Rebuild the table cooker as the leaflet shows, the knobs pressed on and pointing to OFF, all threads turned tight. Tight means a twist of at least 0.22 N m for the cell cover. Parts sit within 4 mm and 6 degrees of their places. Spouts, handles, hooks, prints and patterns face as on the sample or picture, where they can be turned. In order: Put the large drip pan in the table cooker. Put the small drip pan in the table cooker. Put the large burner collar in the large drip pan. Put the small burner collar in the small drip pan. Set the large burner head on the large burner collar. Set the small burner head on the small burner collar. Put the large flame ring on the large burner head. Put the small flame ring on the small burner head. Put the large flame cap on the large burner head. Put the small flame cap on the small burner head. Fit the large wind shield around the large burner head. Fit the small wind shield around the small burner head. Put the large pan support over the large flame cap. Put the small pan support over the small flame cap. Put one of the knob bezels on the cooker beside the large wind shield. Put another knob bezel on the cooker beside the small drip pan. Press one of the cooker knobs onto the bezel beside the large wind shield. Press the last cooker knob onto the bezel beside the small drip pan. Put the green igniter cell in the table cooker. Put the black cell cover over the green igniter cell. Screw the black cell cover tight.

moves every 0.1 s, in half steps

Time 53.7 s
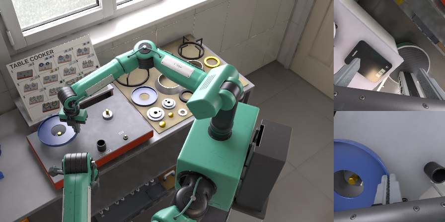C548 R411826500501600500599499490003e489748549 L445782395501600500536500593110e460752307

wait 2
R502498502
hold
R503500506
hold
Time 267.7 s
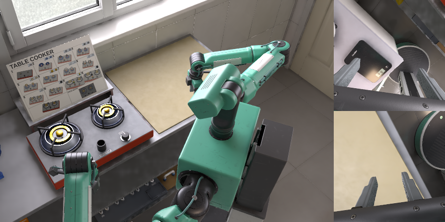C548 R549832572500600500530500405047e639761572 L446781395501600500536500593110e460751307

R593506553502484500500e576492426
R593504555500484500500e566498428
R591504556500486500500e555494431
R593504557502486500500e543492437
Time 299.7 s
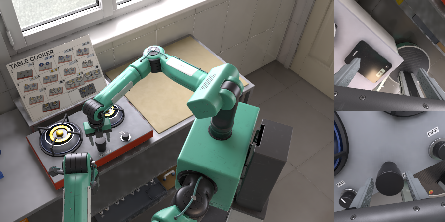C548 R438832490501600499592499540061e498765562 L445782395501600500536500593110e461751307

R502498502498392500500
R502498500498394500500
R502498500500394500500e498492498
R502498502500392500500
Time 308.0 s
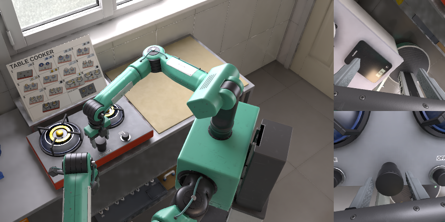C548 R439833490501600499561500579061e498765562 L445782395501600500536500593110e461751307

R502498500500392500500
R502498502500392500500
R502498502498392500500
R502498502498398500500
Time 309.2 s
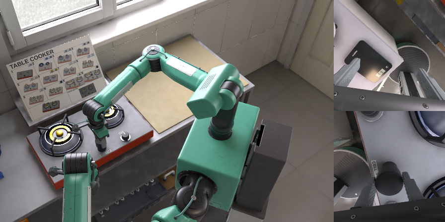C548 R439832490502600500439501579048e498764562 L446782395501600500536500593110e461751307

hold
hold
R500498502500500502493
R500498502500500502504
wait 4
R500500502500522502500e500498500
R500500502500550502500
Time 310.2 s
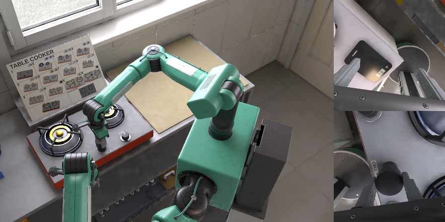C548 R439832490502600499444502583048e498763562 L446782395501600500536500593110e461751307

R500500502500574502500
R502500502502592502500
R502500502502598502500
R502500502502600502500
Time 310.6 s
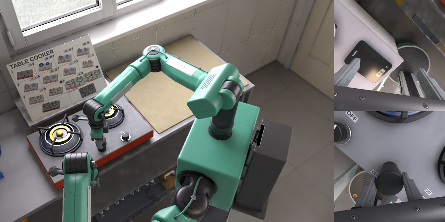C548 R439833490502600498505501600048e498764562 L445782395501600500536500593110e461751307

R502500502502600500500e495498495
R502500502504600499500
R502500502504600499500
R502500502504598499500
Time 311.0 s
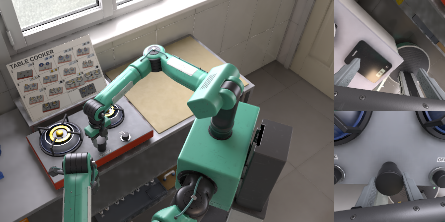C548 R439833490501600498573501569048e498765562 L446782395501600500536500593110e461751307

R502500502504600497500
R502500502504600497500
R502500500504600497500
R502500500502600498500
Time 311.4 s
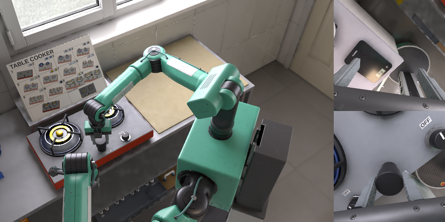C548 R439833490500600499600500500048e499766562 L446782395501600500536500593110e461751307

R500500500502598498500
R500500500502600498500
R500500500500600498500
R500500500500600498500
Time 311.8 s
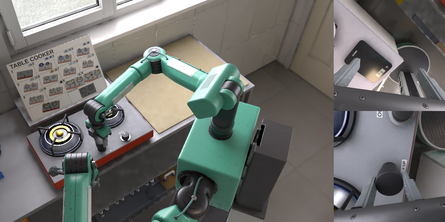C548 R439833490501600499573499431048e499767562 L446782395500600500536500593110e461751307

R500500500500600498500
R500500500500600498500e495502495
R500500500500600500500
R500500500500600500500
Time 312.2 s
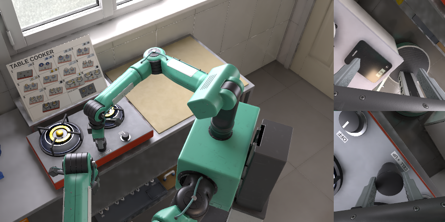C548 R439833490501600499505499400048e499768562 L446782395501600500536500593110e461751307

R500500502502598500500
R500500502502600500500
R500500502502600500500
R500500502502598500500
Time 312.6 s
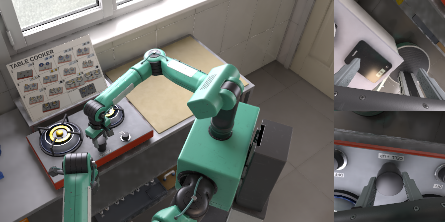C548 R439833490501600499435499424048e499770562 L446782395501600500536500593110e461751307

R500500502502582500500
R500500502502562498500
R500500502502544498500
R500500502502534498500
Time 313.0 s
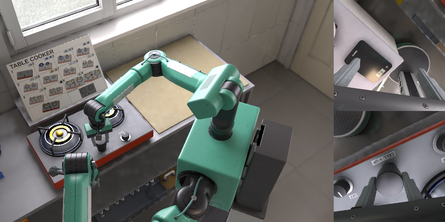C548 R439833490500600498406500465048e499772562 L446782395500600500536500593110e461751307

R500500502502524498500
R500500502502518498500
hold
hold
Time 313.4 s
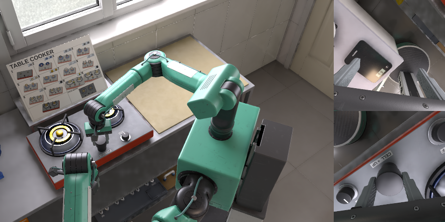C548 R439833490500600498402500478048e499772562 L446782395500600500536500593110e461751307

hold
R500500502502524498500
R500500502502548498500
R501500504502554498500
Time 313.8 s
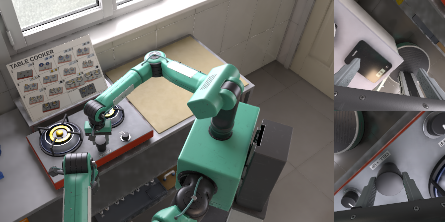C548 R439833490500600498400500496048e499773562 L446782395501600500536500593110e461751307

R501500504502554498500
R501500504502544498500
R500500502502534498500
R500500502502524498500
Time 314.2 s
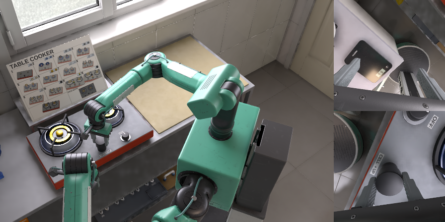C548 R439833490500600499404500530048e499774562 L446782395501600500536500593110e461751307

R500500502502518498500
hold
R500500502500504498500
hold
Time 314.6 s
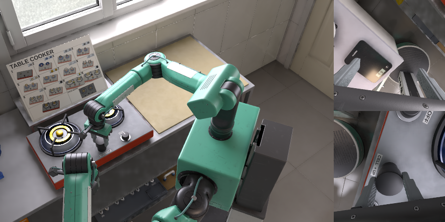C548 R439833490500600499407501537048e499774562 L446782395500600500536500593110e461751307

hold
R502498502500500500500
hold
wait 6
R502498502500500500513
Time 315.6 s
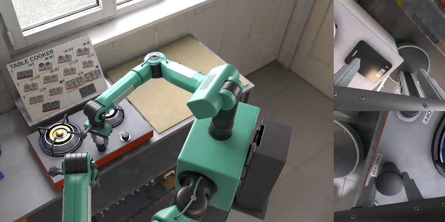C548 R439833490500600499407501537048e499774562 L445782395501600500536500593110e461751307

hold
hold
hold
R504498499500494500500
